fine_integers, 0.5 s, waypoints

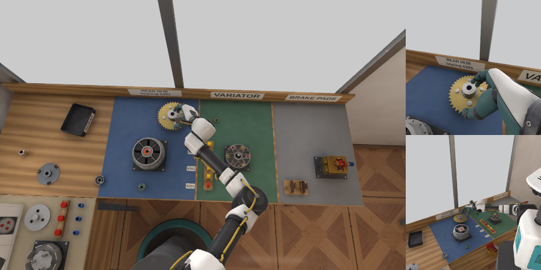R 491 -541 88, 44 42 -79, 69 -73 0, 65, tips 15 6 125, 24 86 126, 6 85 125, -10 40 66, -21 39 59. Base. Camera 112 -332 1074, 23 -23 -95, -70 -72 1
49127,-54118,8830,-25740,-10192,-8687,6496,1503,571,12454,2365,8596,12566,584,8537,12542,-979,4007,6624,-2101,3882,5920,0,0,0

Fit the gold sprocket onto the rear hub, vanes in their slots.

49177,-57229,8030,-25756,-10157,-8742,6321,1502,737,12439,2359,8603,12574,584,8579,12548,-985,4021,6668,-2164,3961,5917,1,-4,-1
